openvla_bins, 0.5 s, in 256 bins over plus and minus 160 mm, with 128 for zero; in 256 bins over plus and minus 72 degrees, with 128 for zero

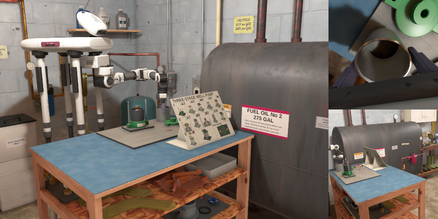R -9 3 2096, 1 98 22, 7 21 -97, 101. Base. Camera 542, -1 -98 -21

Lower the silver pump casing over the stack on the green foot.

127 117 125 128 128 128 205 128 128 128
